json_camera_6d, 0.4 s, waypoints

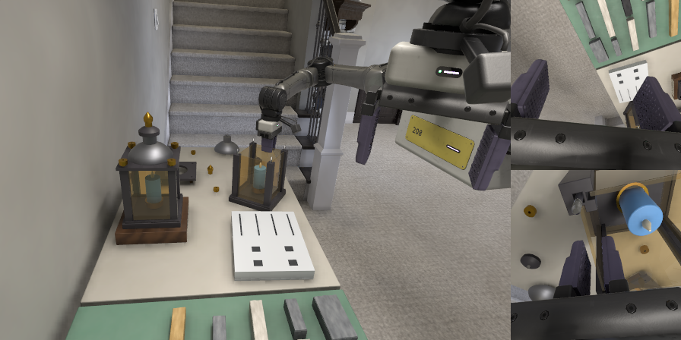R 46 -80 1169, -7 90 43, -43 36 -83, 17. L 162 -11 328, -6 90 43, -90 -23 36, 94. Base. Camera 603, 7 -90 -43
{"right": {"position": [0.046, -0.080, 1.169], "rotation": [0.901, 0.240, -0.362, -0.429, 0.364, -0.827], "gripper": 0.017}, "left": {"position": [0.162, -0.011, 0.328], "rotation": [-0.422, 0.369, -0.828, -0.904, -0.235, 0.356], "gripper": 0.094}, "base": [0.000, 0.000, 0.000]}

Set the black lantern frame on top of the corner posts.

{"right": {"position": [0.050, -0.136, 1.143], "rotation": [0.901, 0.241, -0.362, -0.429, 0.365, -0.826], "gripper": 0.017}, "left": {"position": [0.162, -0.011, 0.328], "rotation": [-0.422, 0.369, -0.828, -0.904, -0.235, 0.356], "gripper": 0.094}, "base": [0.000, 0.000, 0.000]}
